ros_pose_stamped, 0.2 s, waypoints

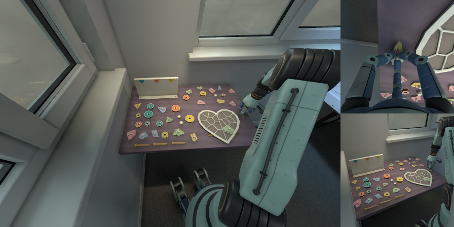R 325 -446 24, 1 0 -100, 62 79 0, 10, tips 0 -13 147, 10 6 147, -12 7 147. Base. Camera 52 184 632, 57 -21 -79, -35 -94 0
pose: {position: {x: 0.3248, y: -0.4457, z: 0.0239}, orientation: {x: 0.327, y: 0.945, z: 0.000, w: 0.003}}
gripper: {position: 0.0099}
thumb: {thumb_x: 0.0000, thumb_y: -0.0131, thumb_z: 0.1475}
index: {index_x: 0.0105, index_y: 0.0061, index_z: 0.1467}
middle: {middle_x: -0.0118, middle_y: 0.0069, middle_z: 0.1468}
base: {forward: 0.0000, left: 0.0000, turn_left: 0.000}

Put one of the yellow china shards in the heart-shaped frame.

pose: {position: {x: 0.3247, y: -0.4457, z: 0.0227}, orientation: {x: 0.328, y: 0.945, z: 0.000, w: 0.002}}
gripper: {position: 0.0000}
thumb: {thumb_x: 0.0000, thumb_y: -0.0041, thumb_z: 0.1424}
index: {index_x: 0.0015, index_y: 0.0010, index_z: 0.1408}
middle: {middle_x: -0.0019, middle_y: 0.0009, middle_z: 0.1409}
